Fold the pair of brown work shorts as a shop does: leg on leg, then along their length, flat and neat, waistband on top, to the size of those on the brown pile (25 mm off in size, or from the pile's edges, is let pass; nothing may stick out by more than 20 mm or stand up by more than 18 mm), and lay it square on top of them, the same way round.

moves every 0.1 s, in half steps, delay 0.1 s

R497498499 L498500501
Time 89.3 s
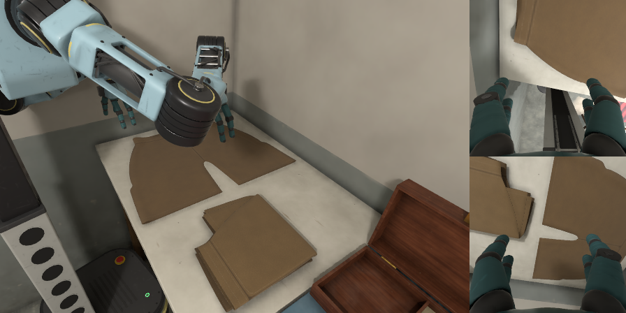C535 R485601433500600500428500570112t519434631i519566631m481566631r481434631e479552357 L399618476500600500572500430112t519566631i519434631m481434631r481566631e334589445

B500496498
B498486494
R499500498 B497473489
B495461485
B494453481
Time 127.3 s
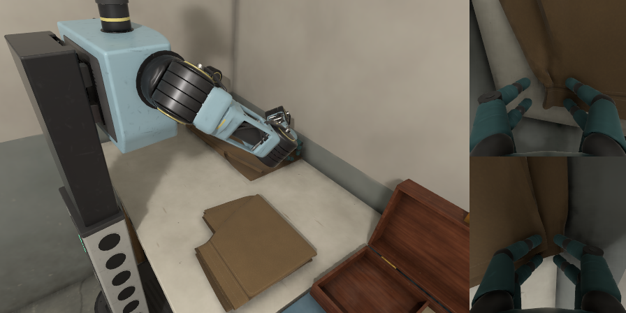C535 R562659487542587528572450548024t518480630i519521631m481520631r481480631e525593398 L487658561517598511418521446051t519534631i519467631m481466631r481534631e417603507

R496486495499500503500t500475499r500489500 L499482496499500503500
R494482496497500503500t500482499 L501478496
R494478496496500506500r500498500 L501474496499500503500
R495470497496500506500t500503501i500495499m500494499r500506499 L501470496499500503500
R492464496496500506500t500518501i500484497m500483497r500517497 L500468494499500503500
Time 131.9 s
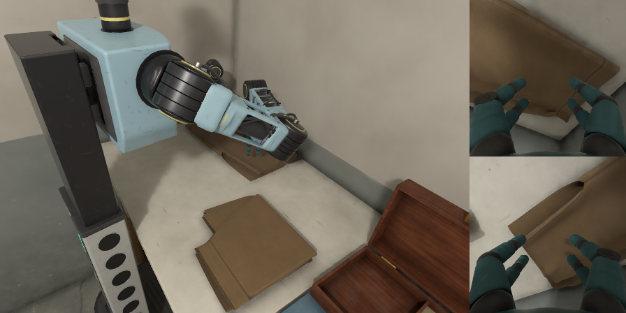C535 R518643473502600501480500598064t518460631i519540631m481540631r481460631e530587397 L482647532502600501413501549064t519540631i519460631m481461631r481540631e407602510

R489520497498464501500 L491516492501530502500
R489520497501466502500e501496504 L491516492499528503500
R489520497501468502500 L492516494499526503500
R491518497500468500500 L492514494498524501500
R491518497500470500500 L492514494500524500500
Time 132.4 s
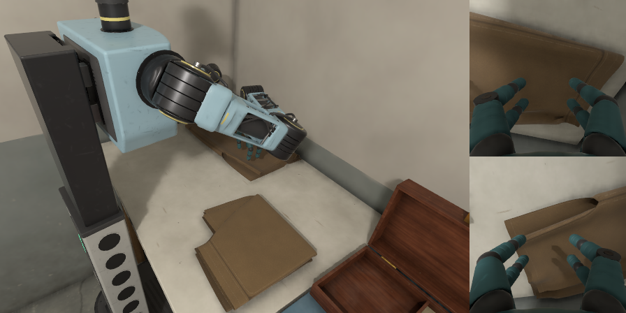C535 R516648473501600500457500590064t518460631i519540631m481540631r481460631e530587397 L480650531501600501425500566064t519540631i519460631m481461631r481540631e406602510

R493518498500472500500 L494514494500522500500
R493518498500474500500 L494512494501520502500
R493516498500476500500 L494512496499518503500
R495516497500476500500 L494510496498516501500
R495516497500478500500 L494510496500516500500
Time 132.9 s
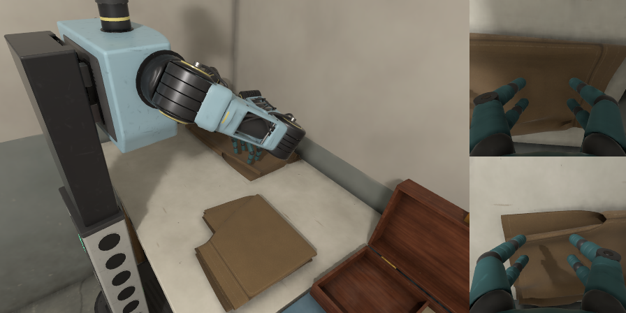C535 R515652473501600500439500579064t518460631i519540631m481540631r481460631e529587398 L479654530500600500437500577064t519540631i519460631m481461631r481540631e404602511

R497514499500480500500 L497510497500514500500
R497512499500484500500 L497510497500512500500
R502512499500490500500 L499510496
R505514503 L499510496
R510516505 L499512498
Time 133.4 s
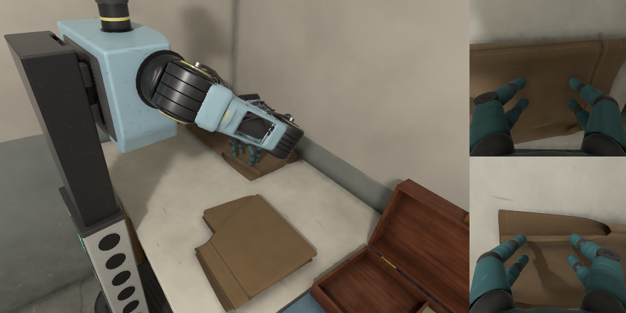C535 R514656473501600500428501569064t518460631i519540631m481540631r481460631e528588399 L478656530500600500445500583064t519540631i519460631m481461631r481540631e404602511

R511518507 L499514498
R511518507 L499516498
R510518505 L499518498
R509516503 L497516499
R507514502 L497512499
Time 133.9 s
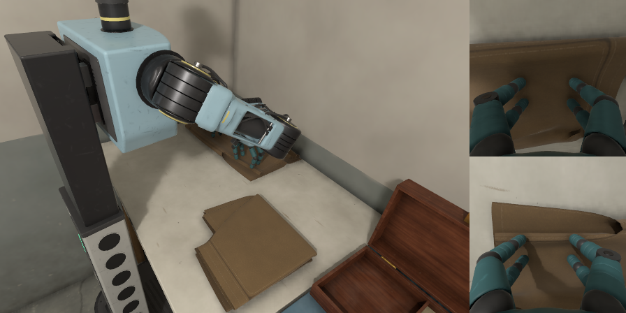C535 R517660475500600499428501569064t518460631i519540631m481540631r481460631e527588401 L478660530500600500445500583064t519540631i519460631m481461631r481540631e404602510

R504508501 L499506498
hold
Lt500501500
Li500500501m500499500
hold
R502502499500500500500t500499499
